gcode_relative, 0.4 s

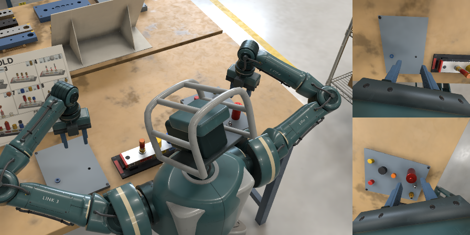R 330 -365 123, 0 0 -100, -88 -47 0, 48. L 378 242 145, 1 0 -100, -19 -98 0, 50. Base. Camera -505 400 1138, 60 -36 -72, -48 -87 3

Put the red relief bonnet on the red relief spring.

T1 G91 G1 X-0.3 Y-1.3 Z-8.3 A0.2 B-0.2 C1.5 S47.8
